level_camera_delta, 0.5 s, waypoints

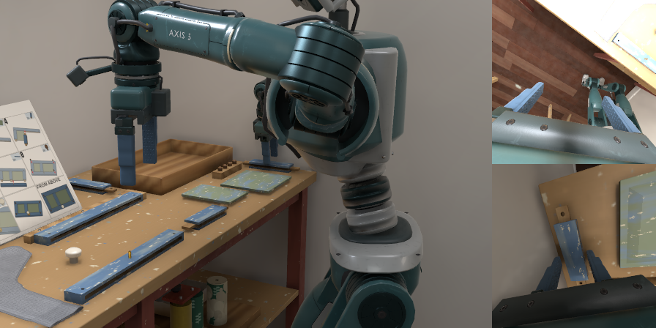R 79 541 2109, 7 99 15, -40 17 -90, 48. L -153 279 1025, 0 100 0, 12 0 99, 110. Base. Camera 583, 0 26 97, 100 -1 0

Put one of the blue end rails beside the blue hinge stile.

R495525489488500505500 L500500500 B500500500
